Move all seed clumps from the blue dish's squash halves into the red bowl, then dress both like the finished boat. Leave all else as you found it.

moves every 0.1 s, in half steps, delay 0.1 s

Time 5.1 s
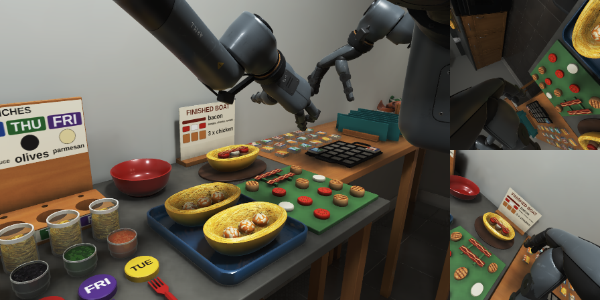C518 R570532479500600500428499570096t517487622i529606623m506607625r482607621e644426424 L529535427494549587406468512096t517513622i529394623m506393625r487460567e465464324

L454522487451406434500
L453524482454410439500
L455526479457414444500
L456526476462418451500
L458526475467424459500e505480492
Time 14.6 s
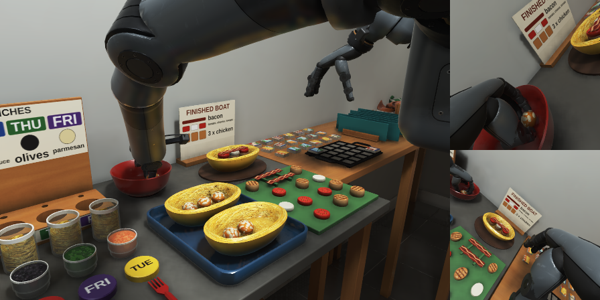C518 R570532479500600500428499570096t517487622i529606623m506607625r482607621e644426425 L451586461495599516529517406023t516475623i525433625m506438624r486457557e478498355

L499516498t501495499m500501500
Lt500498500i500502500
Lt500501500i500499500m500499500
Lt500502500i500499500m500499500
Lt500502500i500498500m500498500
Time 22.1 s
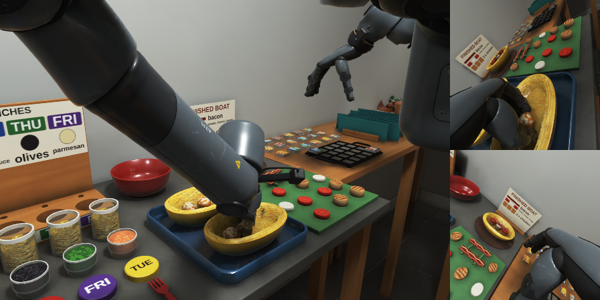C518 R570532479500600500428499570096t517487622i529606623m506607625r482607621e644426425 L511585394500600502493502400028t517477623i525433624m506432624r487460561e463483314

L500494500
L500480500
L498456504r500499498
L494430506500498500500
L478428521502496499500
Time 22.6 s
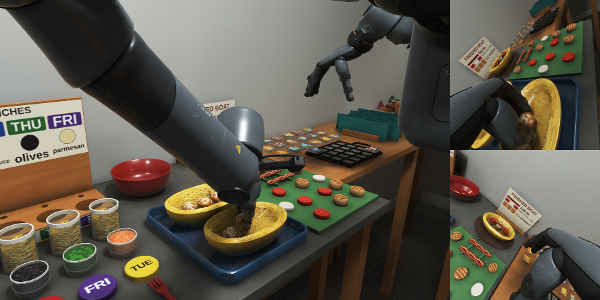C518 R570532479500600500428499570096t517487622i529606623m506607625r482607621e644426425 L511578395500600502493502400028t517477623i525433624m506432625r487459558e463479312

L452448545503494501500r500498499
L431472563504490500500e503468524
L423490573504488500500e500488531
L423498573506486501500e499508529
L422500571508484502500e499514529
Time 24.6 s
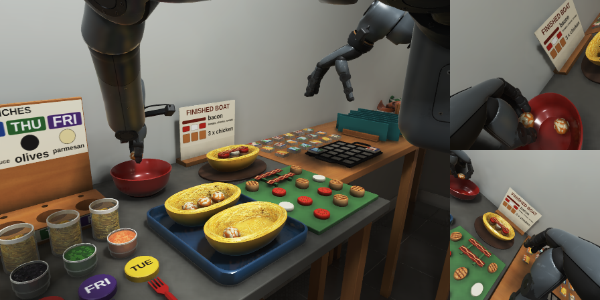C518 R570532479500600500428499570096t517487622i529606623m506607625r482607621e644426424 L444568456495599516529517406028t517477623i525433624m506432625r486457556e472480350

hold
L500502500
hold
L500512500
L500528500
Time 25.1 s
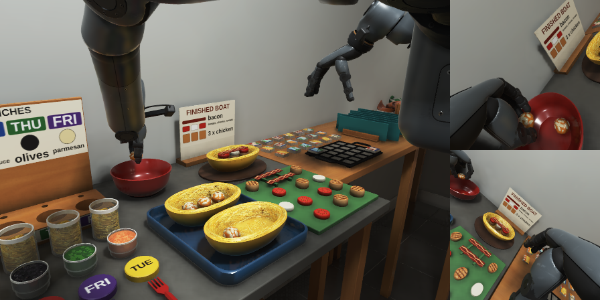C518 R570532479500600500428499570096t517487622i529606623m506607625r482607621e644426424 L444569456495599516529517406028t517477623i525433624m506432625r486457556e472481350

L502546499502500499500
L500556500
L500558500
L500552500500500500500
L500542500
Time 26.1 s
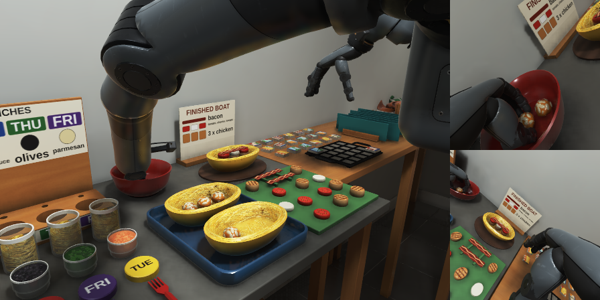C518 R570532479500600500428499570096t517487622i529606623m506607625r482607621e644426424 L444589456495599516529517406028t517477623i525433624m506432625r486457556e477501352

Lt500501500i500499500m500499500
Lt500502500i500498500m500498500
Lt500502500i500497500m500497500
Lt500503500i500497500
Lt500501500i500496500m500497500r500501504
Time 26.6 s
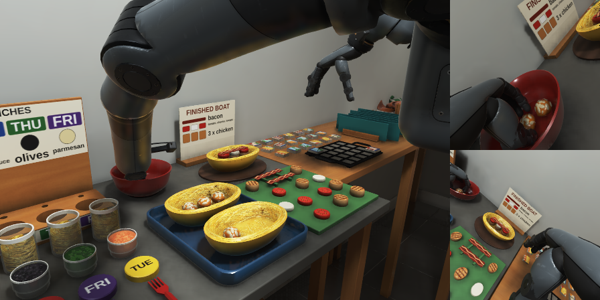C518 R570532479500600500428499570096t517487622i529606623m506607625r482607621e644426424 L444589456495599516529517406034t517480624i526430624m506429625r486457556e477501352

Lr500501505
Li500498500r500501505
Li500499500r500501505
Lr500501505
Lr500501504
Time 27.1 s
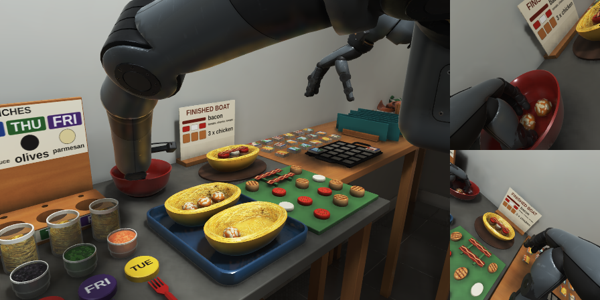C518 R570532479500600500428499570096t517487622i529606623m506607625r482607621e644426424 L444589456495599516529517406038t517480624i526427624m506426625r487459563e477501352

hold
hold
L500486500
L500468500
L500444500
L503426498500502500500
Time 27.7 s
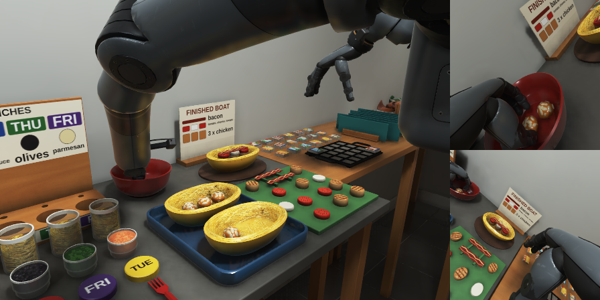C518 R570532479500600500428499570096t517487622i529606623m506607625r482607621e644426424 L444586456495599517529517406038t517480624i526426624m506426625r487460566e476498351

L516420480497506499500
L534430460497512499500
L551456442497518499500
L562482430494522499500
L566496422493526500500
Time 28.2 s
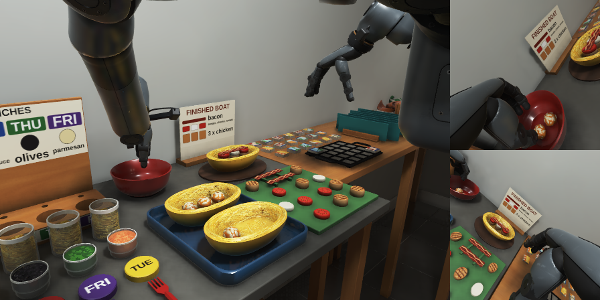C518 R570532479500600500428499570096t517487622i529606623m506607625r482607621e644426425 L451569449496599516521516404038t517480624i526426624m506426625r487460566e468479341

L566500422493528500500
L568502424493530500500
L568502424493532500500
L568502424493532500500
L566504422493530500500
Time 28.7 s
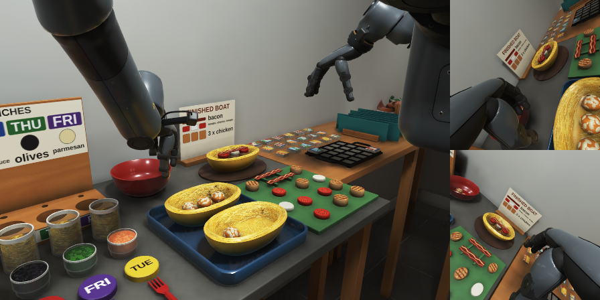C518 R570532479500600500428499570096t517487622i529606623m506607625r482607621e644426425 L469568427499599511495510401038t517480624i526426624m506426625r487460566e464471325

L568504421493530500500
L568502424493530500500
L568502424493528500500
L568502424494524499500
L564506426494520499500
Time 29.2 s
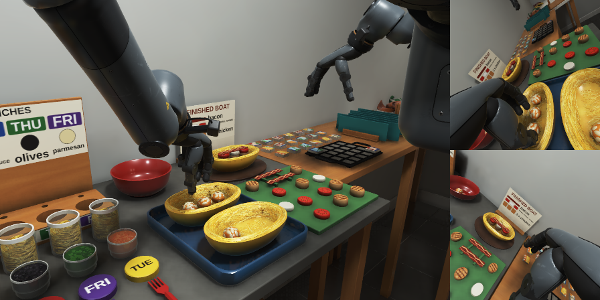C518 R570532479500600500428499570096t517487622i529606623m506607625r482607621e644426425 L486568409500600506471505405038t517480624i526426624m506426625r487460566e465464314

L557510430494516499500
L547516444
L535522459
L520524475
L510520489
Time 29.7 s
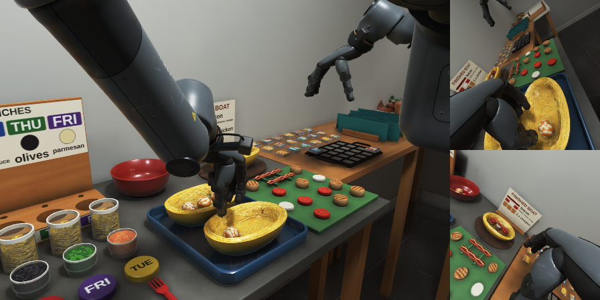C518 R570532479500600500428499570096t517487622i529606623m506607625r482607621e644426424 L502571390501600502458503409038t517480624i526426624m506426625r487460566e465465305

L502514496
hold
hold
hold
L500506500
L500516500
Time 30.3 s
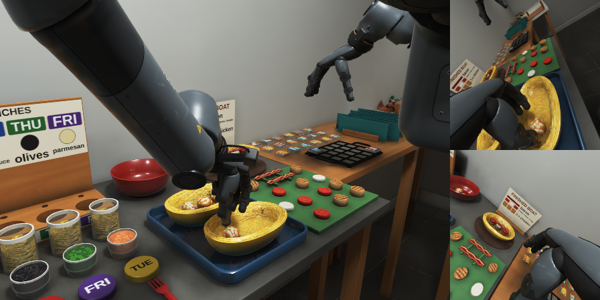C518 R570532479500600500428499570096t517487622i529606623m506607625r482607621e644426424 L504574388501600502458502409038t517480624i526426624m506426625r487460566e465468304

L500526500
L499532503499502503500
L500530504
L503522508
L508514512e498516520
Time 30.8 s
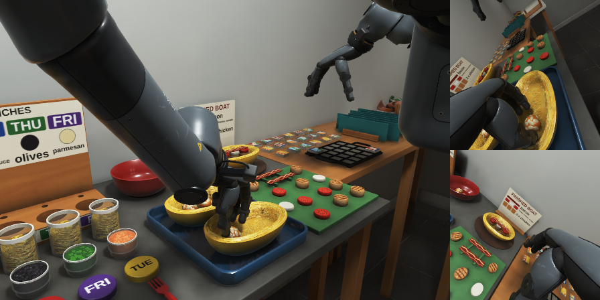C518 R570532479500600500428499570096t517487622i529606623m506607625r482607621e644426424 L504580389500600502457502410038t517480624i526426624m506426625r487460566e464474306

L509506518e498508523
L506504513e499506513
L502506503e498504501
L500510496e501512497
L497516492e499516491
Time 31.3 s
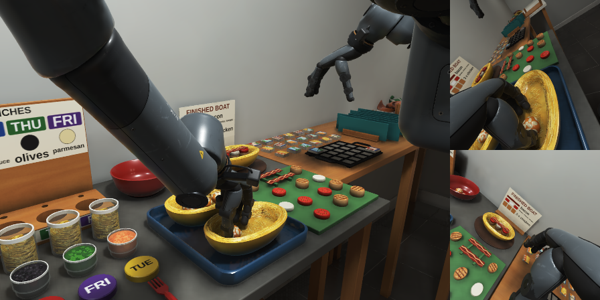C518 R570532479500600500428499570096t517487622i529606623m506607625r482607621e644426425 L505583392500600502457502410038t517480623i526426624m506426625r487460566e463477310

L497512495e501514494
Le501504502
hold
Lt500497500i500502500m500503500
Lt500495500i500504500m500506500
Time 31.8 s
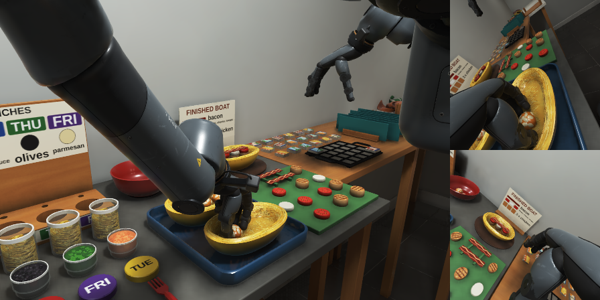C518 R570532479500600500428499570096t517487622i529606623m506607625r482607621e644426424 L505585391500600501457501410038t517481623i526426624m506426625r487460566e463478310

Li500504500
Lt500495500i500504500m500506500
Lt500495500i500504500m500506500
Lt501499500i500504500m500506500
Li500505500m500500499
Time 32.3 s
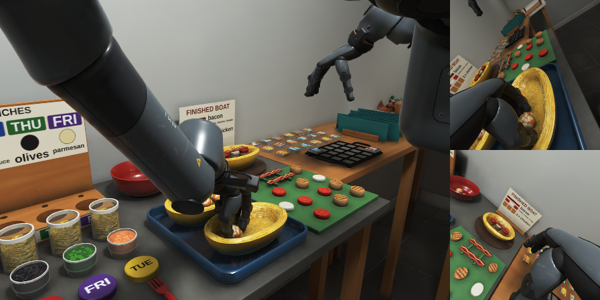C518 R570532479500600501428499570096t517487622i529606623m506607625r482607621e644426424 L505585391500600501457501410030t516479624i525431625m506434625r487460566e463478310

Lt501494499i500501500m500502499
Lt501489498i500501499m500504498r500500498
Lt501488498r500500497
Li500503499
Lr500500497
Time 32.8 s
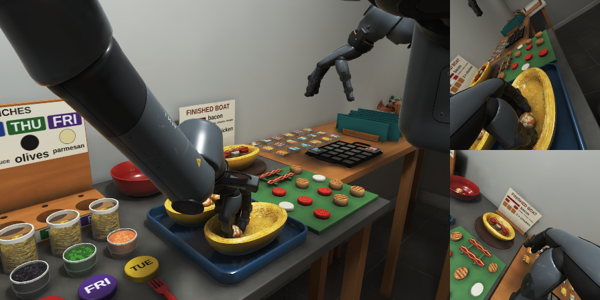C518 R570532479500600500428499570096t517487622i529606623m506607625r482607621e644426424 L505585391500600502457502410027t517478624i525433624m506435625r487460564e463478310

Lt500491498m500505498r500500497
hold
Lr500500497
L500500500
L500488500
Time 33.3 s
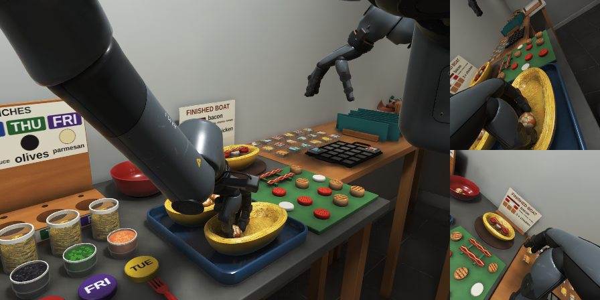C518 R570532479500600500428499570096t517487622i529606623m506607625r482607621e644426424 L505585391500600502457502410027t517477623i525433624m506435625r487460560e463478310

L501470502r500499498
L500444504502498499500
L493428512502496499500
L475436535502490499500r500499499
L456456561502484499500
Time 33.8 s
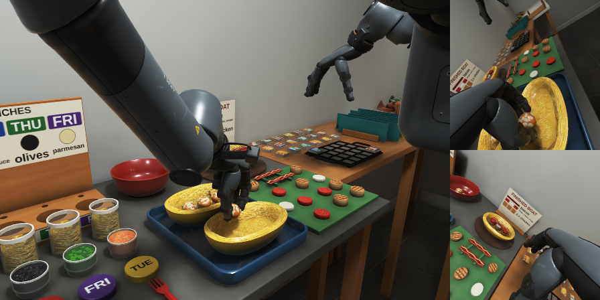C518 R570532479500600500428499570096t517487622i529606623m506607625r482607621e644426424 L504574392501600503459503409026t517477623i525433624m506435625r487459557e464468308

L445478578504478500500
L441494583506474501500
L440500581507472500500
L440500581507468500500
L440500581507466500500
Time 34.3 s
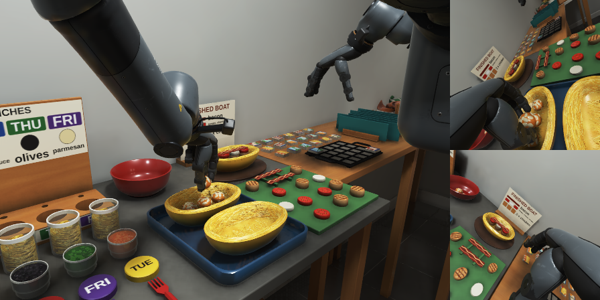C518 R570532479500600500428499570096t517487622i529606623m506607625r482607621e644426424 L488568414500600507482507402026t517477623i525433624m506435625r487458557e464467317

L442502580507468500500
L440502581509468499500e504530547
L440502581507468500500e507526548
L441502583507470500500e511528555
L442502580507472500500e514530555
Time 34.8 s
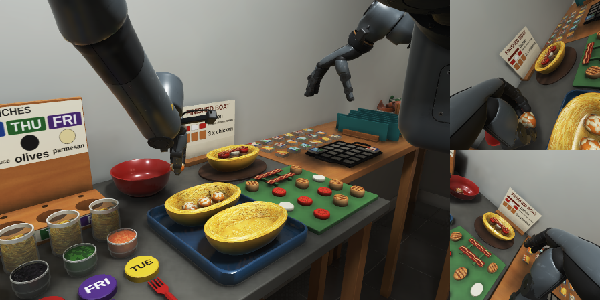C518 R570532479500600500428499570096t517487622i529606623m506607625r482607621e644426424 L471568437498599513512513402026t517477623i525433624m506435625r487458557e465474330

L443500579506476501500e519526559
L449504573504482502500e524522563
L455502564504490502500
L463500550503496501500
L474500533
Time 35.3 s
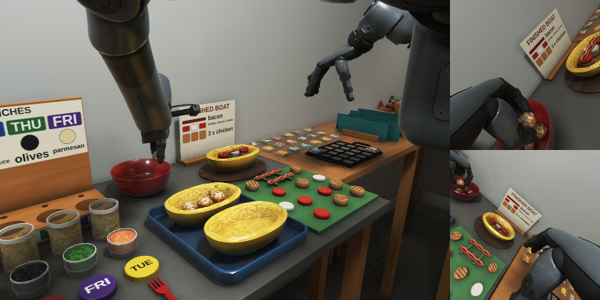C518 R570532479500600501428499570096t517487622i529606623m506607625r482607621e644426425 L457569457496599516528516405026t517477623i525433624m506435625r487458557e471480347

L484500520
L494500509
hold
L500500500
hold
L500502500
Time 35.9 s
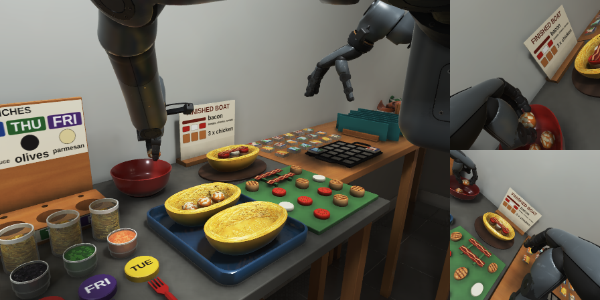C518 R570532479500600500428499570096t517487622i529606623m506607625r482607621e644426425 L454568461495599516528517405026t517477623i525433624m506435625r487458557e474481352

L500516500
L499532498
L498548497500498500500t499491499m500504499r500499500
L496554498
L497552499
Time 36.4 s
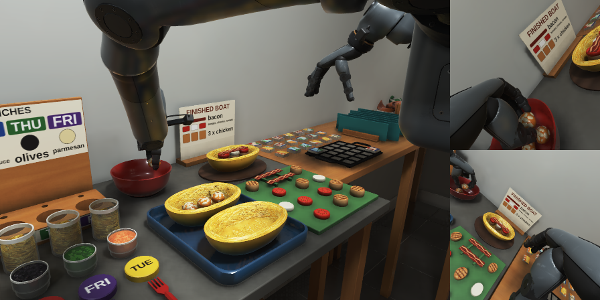C518 R570532479500600500428499570096t517487622i529606623m506607625r482607621e644426425 L454577460495599516529517406026t516477624i525433624m506435625r486457557e474487353

L499542498
L500528500
L500518500t500494499
Lt500498500i500501500m500501500
Lt500501500i500499500m500499500
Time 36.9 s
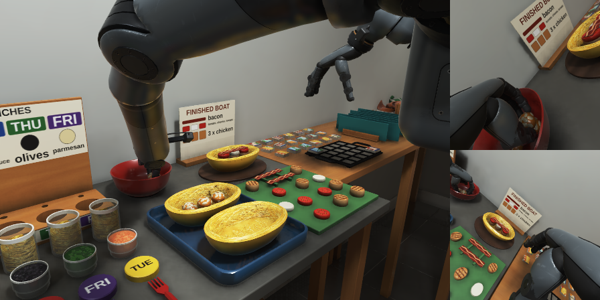C518 R570532479500600500428499570096t517487622i529606623m506607625r482607621e644426425 L454585460495599516528517406026t515476624i525433624m506434625r486457557e477497353

Lt500501500i500498500m500498500
L500500500t500502500i500498500m500498500
Lt500502500i500497500m500497500
Lt501504499i501495500m500493499r500501504
Lt501502499r500501505
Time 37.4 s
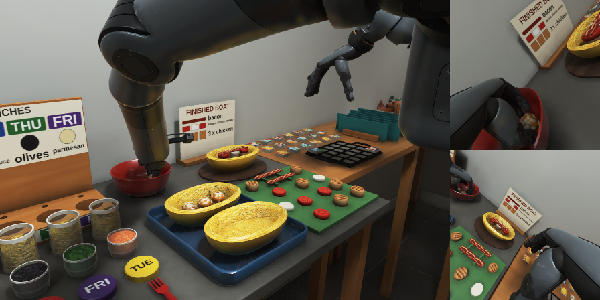C518 R570532479500600500428499570096t517487622i529606623m506607625r482607621e644426425 L453585460495599516528517406032t515479624i526430624m506431625r486457557e477497353

Lt501501500r500501505
Lm500499500r500501505
Lr500501504
Lr500501504
hold
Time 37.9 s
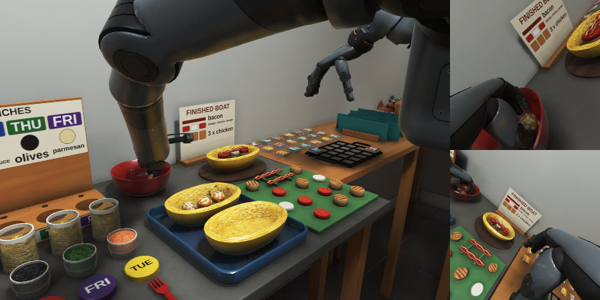C518 R570532479500600500428499570096t517487622i529606623m506607625r482607621e644426425 L453585460495599516528517406038t516481624i526427624m506426625r487459565e477497353

hold
L500484500
L502466499
L505440497498502501500
L512422490498504501500
L540432470496512500500
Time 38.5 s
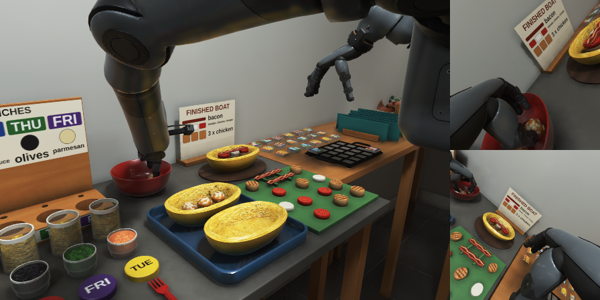C518 R570532479500600500428499570096t517487622i529606623m506607625r482607621e644426425 L454578460495599516528517405038t516481624i526427624m506426625r487459567e475490352

Re500500500 L567460448492522498500e480426468
L580480439490528499500e484442467
L582494436490530499500e490450473
L585502436489532498500e494456475
L585504436487532499500
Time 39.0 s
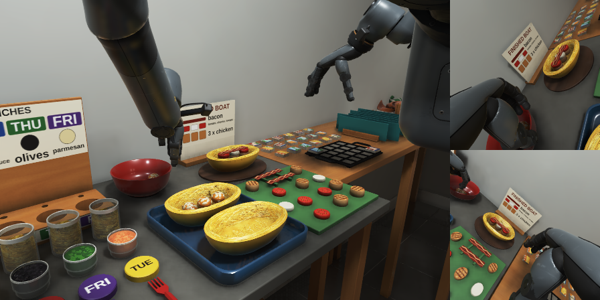C518 R570532479500600500428499570096t517487622i529606623m506607625r482607621e644426425 L469568449497599512511512401038t516481624i526426624m506426625r487459567e469472343

L585504436489530498500
L578506441492526498500
L566516451493518500500
L549524462494508499500
L530526476
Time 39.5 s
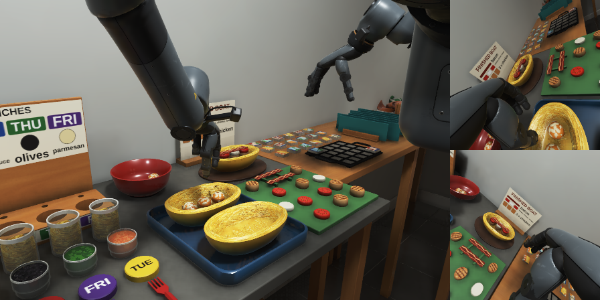C518 R570532479500600500428499570096t517487622i529606623m506607625r482607621e644426425 L492569431499600503485503401038t516481624i526426624m506426625r487459567e468466338

L512522490
L502514496
hold
hold
hold
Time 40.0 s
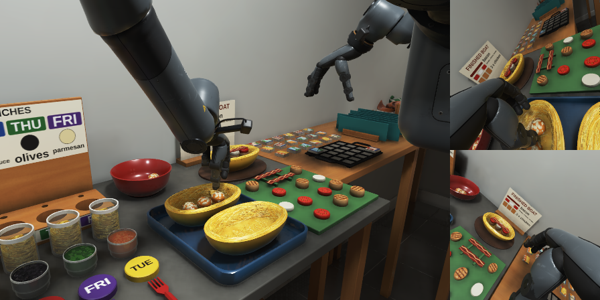C518 R570532479500600500428499570096t517487622i529606623m506607625r482607621e644426425 L496574428500600502484502401038t516481624i526426624m506426625r487459567e467470337

L500506500500502500500
L500516500
L500526500
L501532497500502500500
L498530494
L498522489
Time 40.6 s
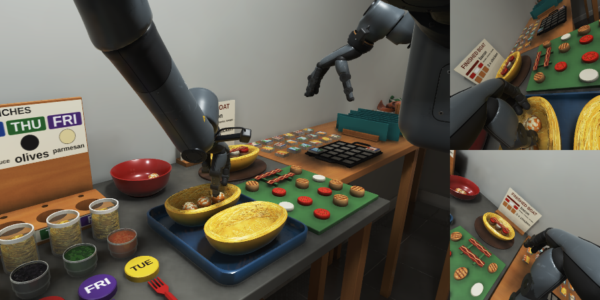C518 R570532479500600500428499570096t517487622i529606623m506607625r482607621e644426425 L497579427500600502482502402038t516481624i526426624m506426625r487459567e467475337

L495514482
L496506474
L498506482
L500506496
L502512506500500500500
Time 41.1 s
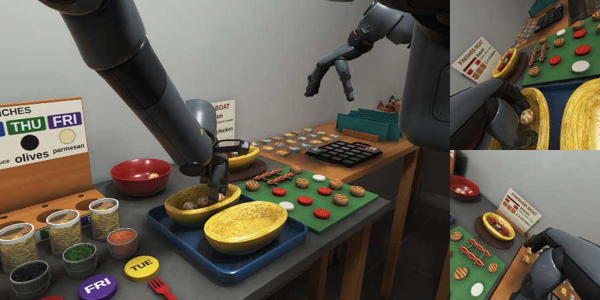C518 R570532479500600500428499570096t517487622i529606623m506607625r482607621e644426425 L496582423500600502482502402038t516480624i526426624m506426625r487459567e465479333

L502518511i500499501
L502514506t501501500
hold
L500504500t501497500i500504500m500502501
Lt501495500i499507499m500504500
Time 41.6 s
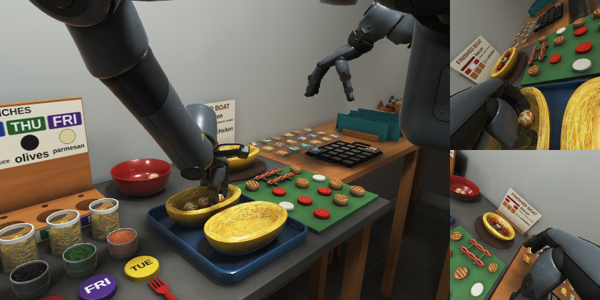C518 R570532479500600501428499570096t517487622i529606623m506607625r482607621e644426425 L496585424500600502482502402037t516480623i526425625m506427624r487459567e466481334

Li499507499m500505500
Lt501495500i499506500m500505500
Lt501495500i500505500m500505500
Lt501499500i500499500m500505500
Lt501496499i500502499m500501499
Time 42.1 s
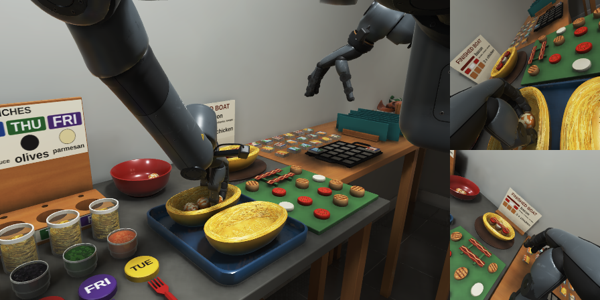C518 R570532479500600500428499570096t517487622i529606623m506607625r482607621e644426425 L496585424500600502482502402028t516478624i525433625m506433625r487459567e466481335

Lt501492498i500503499m500502499r500500498
Lt501489498i500505499r500500497
Lt501490498m500503499
Lr500500497
Lr500500497
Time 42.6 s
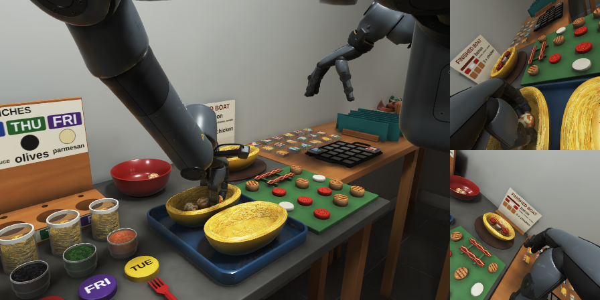C518 R570532479500600501428499570096t517487622i529606623m506607625r482607621e644426425 L496585424500600502482502402026t516476623i525434624m506434625r487459564e466481335

Lt501492499r500500497
L500500500
L500488500r500500497
L501472502
L498444504
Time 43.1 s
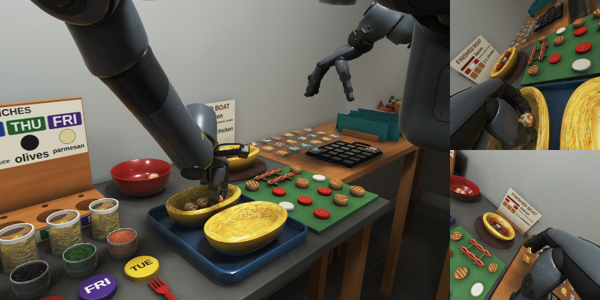C518 R570532479500600500428499570096t517487622i529606623m506607625r482607621e644426425 L496584424500600502482502402026t517476623i525434625m506434624r487459560e466480334

L490426506502498499500r500499498
L462434519503490501500
L433456536506484501500
L415478545507478500500r500499499
L410494548507474500500e501512509
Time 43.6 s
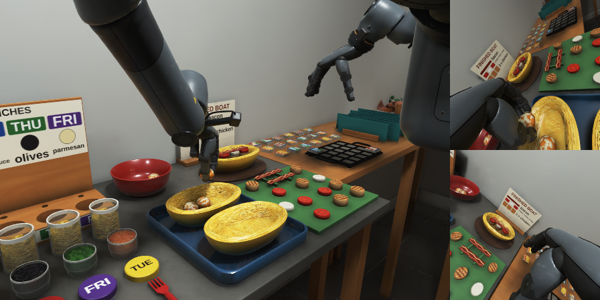C518 R570532479499600501428499570096t517487622i529606623m506607625r482607621e644426425 L488569429500600504488504401026t517476623i525434625m506434624r487458557e466468334

L410500548509474499500e501522513
L410500548510472501500e500532512
L413500546508472502500
L412500544508474502500
L415502545508478502500
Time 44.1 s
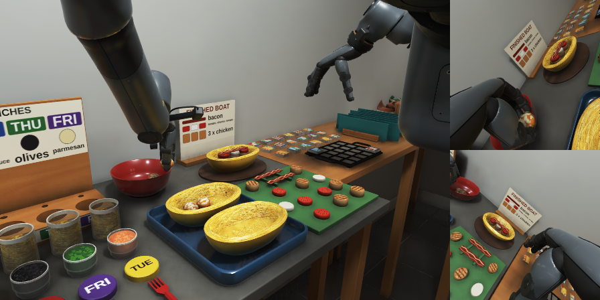C518 R570532479500600501428499570096t517487622i529606623m506607625r482607621e644426424 L463568442498599511514512402026t517476623i525434625m506434624r486458556e467474338

L418504543507482500500
L431502537506488501500
L447500529504494502500
L464500521501496502500
L477498512
